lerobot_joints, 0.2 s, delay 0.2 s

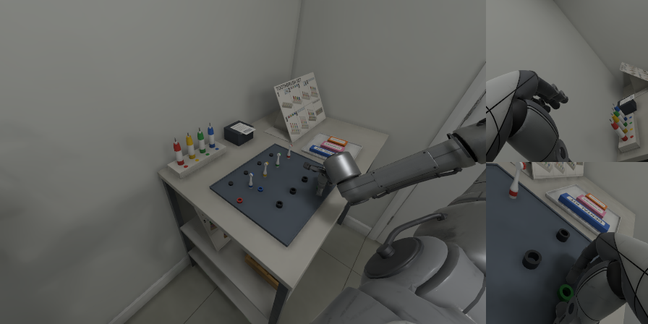R joints 23 108 -70 130 24 -58 136, 429 -588 11, 10 2 -99, 47 -88 3, 17, tips 16 28 122, 17 74 124, 7 47 80, -11 44 71. L joints 42 31 23 133 79 -93 4, 561 225 370, 42 -51 -75, -44 61 -66, 104, tips 9 10 133, 25 -112 135, 6 -113 135, -11 -113 131. Torso joints 678. Base. Head -32 37. Camera 127 -47 551, 67 -42 -60, -53 -85 0
{"right_j1.pos": 23.1, "right_j2.pos": 108.2, "right_j3.pos": -70.1, "right_j4.pos": 130.2, "right_j5.pos": 23.8, "right_j6.pos": -57.6, "right_j7.pos": 135.6, "right_grip.pos": 16, "right_thumb_x.pos": 15.9, "right_thumb_y.pos": 27.5, "right_thumb_z.pos": 122.0, "right_index_x.pos": 17.3, "right_index_y.pos": 73.9, "right_index_z.pos": 123.8, "right_middle_x.pos": 6.8, "right_middle_y.pos": 46.7, "right_middle_z.pos": 80.0, "right_ring_x.pos": -10.6, "right_ring_y.pos": 43.5, "right_ring_z.pos": 71.0, "left_j1.pos": 42.1, "left_j2.pos": 31.1, "left_j3.pos": 23.4, "left_j4.pos": 132.7, "left_j5.pos": 79.4, "left_j6.pos": -93.1, "left_j7.pos": 3.7, "left_grip.pos": 100, "left_thumb_x.pos": 8.8, "left_thumb_y.pos": 10.0, "left_thumb_z.pos": 133.1, "left_index_x.pos": 24.9, "left_index_y.pos": -112.4, "left_index_z.pos": 134.9, "left_middle_x.pos": 6.5, "left_middle_y.pos": -112.6, "left_middle_z.pos": 135.3, "left_ring_x.pos": -11.4, "left_ring_y.pos": -113.2, "left_ring_z.pos": 131.3, "t1.pos": 678.5, "forward.pos": 0.0, "left.pos": 0.0, "turn_left.pos": 0.0, "pan.pos": -32.1, "tilt.pos": 37.1}

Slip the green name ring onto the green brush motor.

{"right_j1.pos": 23.1, "right_j2.pos": 108.0, "right_j3.pos": -70.2, "right_j4.pos": 130.1, "right_j5.pos": 23.7, "right_j6.pos": -57.6, "right_j7.pos": 135.6, "right_grip.pos": 5, "right_thumb_x.pos": 17.4, "right_thumb_y.pos": 35.9, "right_thumb_z.pos": 122.1, "right_index_x.pos": 18.5, "right_index_y.pos": 66.4, "right_index_z.pos": 123.9, "right_middle_x.pos": 6.8, "right_middle_y.pos": 46.7, "right_middle_z.pos": 80.1, "right_ring_x.pos": -10.6, "right_ring_y.pos": 43.3, "right_ring_z.pos": 70.8, "left_j1.pos": 42.1, "left_j2.pos": 31.1, "left_j3.pos": 23.4, "left_j4.pos": 132.7, "left_j5.pos": 79.4, "left_j6.pos": -93.1, "left_j7.pos": 3.7, "left_grip.pos": 100, "left_thumb_x.pos": 8.8, "left_thumb_y.pos": 9.9, "left_thumb_z.pos": 133.1, "left_index_x.pos": 24.9, "left_index_y.pos": -112.5, "left_index_z.pos": 134.8, "left_middle_x.pos": 6.5, "left_middle_y.pos": -112.6, "left_middle_z.pos": 135.3, "left_ring_x.pos": -11.4, "left_ring_y.pos": -113.3, "left_ring_z.pos": 131.3, "t1.pos": 678.3, "forward.pos": 0.0, "left.pos": 0.0, "turn_left.pos": 0.0, "pan.pos": -32.0, "tilt.pos": 37.1}
